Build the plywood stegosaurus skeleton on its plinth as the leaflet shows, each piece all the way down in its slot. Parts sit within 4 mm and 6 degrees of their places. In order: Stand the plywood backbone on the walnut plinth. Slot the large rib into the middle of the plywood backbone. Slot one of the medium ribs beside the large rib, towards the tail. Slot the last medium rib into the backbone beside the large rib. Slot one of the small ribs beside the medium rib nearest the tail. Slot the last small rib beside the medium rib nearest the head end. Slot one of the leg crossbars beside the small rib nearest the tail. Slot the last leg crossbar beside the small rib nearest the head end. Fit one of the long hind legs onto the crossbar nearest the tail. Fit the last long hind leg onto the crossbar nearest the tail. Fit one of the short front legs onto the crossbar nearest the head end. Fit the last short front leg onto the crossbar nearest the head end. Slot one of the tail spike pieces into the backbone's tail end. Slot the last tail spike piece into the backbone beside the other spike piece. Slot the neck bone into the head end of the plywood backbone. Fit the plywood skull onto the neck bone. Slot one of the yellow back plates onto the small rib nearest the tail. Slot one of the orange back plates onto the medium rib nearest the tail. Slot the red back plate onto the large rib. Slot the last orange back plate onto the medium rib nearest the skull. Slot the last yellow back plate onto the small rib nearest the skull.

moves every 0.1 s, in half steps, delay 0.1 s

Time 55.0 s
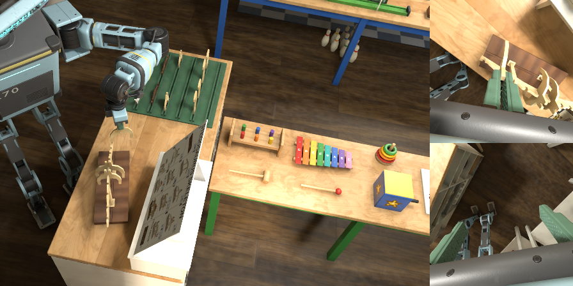C554 R330799415500600499421500439110e259741446 L442827495500600500528500404005e469785562

L468506418500522500500
L474514433498518500500
L483520457498512500500
L491526478498506500500
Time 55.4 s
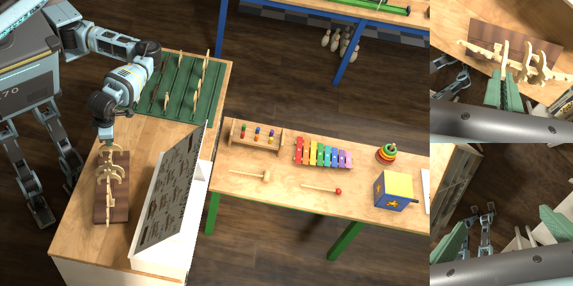C554 R330799414500600499421500439110e259741446 L435829478500600500512500401005e464786547

L497528491
L498528498
L500518500
hold
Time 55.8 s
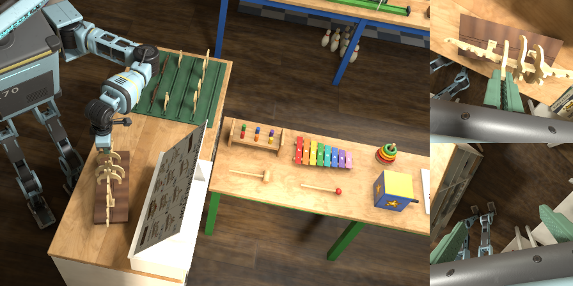C554 R330799415500600499421500439110e259741446 L434835477500600500511500401005e464789547

hold
hold
L502504502
L502510502
L502518502
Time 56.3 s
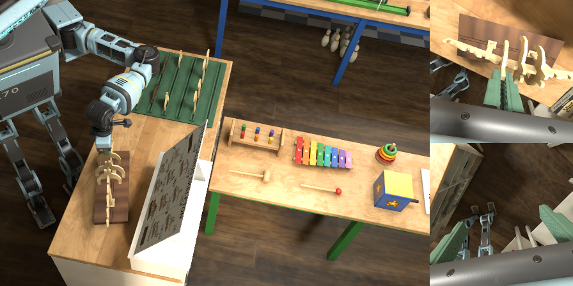C554 R330799415501600499421500439110e259741446 L435836477500600500511500401005e464790547

L500522500e500504500
L500526500
L500524500
L500526500
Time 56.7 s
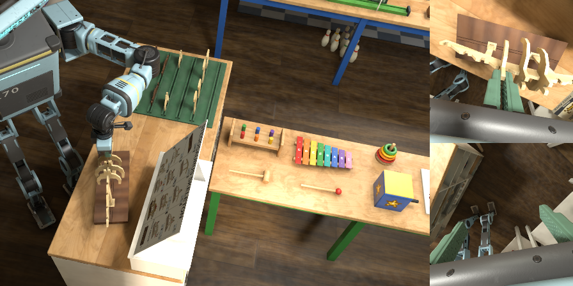C554 R330799415501600499421500439110e259741446 L435841477500600500511500401005e464792548

L500522500
L500514500
hold
hold
